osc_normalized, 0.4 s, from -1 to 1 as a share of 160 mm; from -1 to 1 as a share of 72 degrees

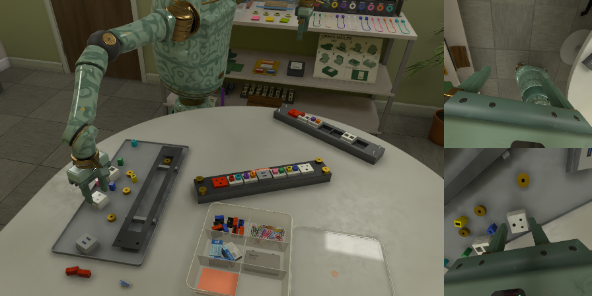R 108 -788 48, -1 0 -100, -9 -100 0, 46. L 434 293 234, 0 0 -100, 0 -100 0, 110. Base. Camera 728 -1297 763, -32 73 -61, 91 40 1

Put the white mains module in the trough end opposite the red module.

[-0.007, 0.000, -0.074, 0.003, -0.006, 0.000, 0.16, 0.000, 0.000, 0.000, 0.000, 0.000, 0.000, -1.00, 0.000, 0.000, 0.000]
